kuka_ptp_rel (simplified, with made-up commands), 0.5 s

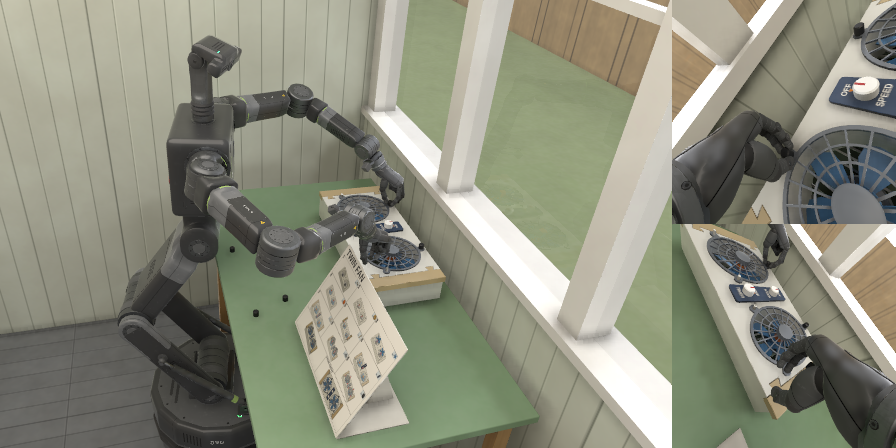R joints 79 58 -89 104 80 -47 3, 482 -203 963, 0 0 -100, 71 70 0, 29, tips 15 25 124, 23 69 125, 6 69 126, -10 40 66, -21 40 59. L joints 89 36 -111 74 76 -35 30, 622 199 920, 1 0 -100, -95 33 -1, 8, tips 15 -35 124, 24 -57 124, 5 -59 124, -10 -43 56, -22 -42 50. Torso joints 351. Base. Camera 168 -1621 2006, 12 83 -54, 99 -10 6

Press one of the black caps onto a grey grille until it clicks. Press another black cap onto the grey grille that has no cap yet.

R: PTP_REL {A1 0.02, A2 0.22, A3 0.00, A4 0.37, A5 -0.17, A6 0.02, A7 0.21}
R: GRIP(28.7)
L: PTP_REL {A1 1.37, A2 0.73, A3 0.59, A4 1.40, A5 0.33, A6 -1.55, A7 -0.02}
L: GRIP(0.0)
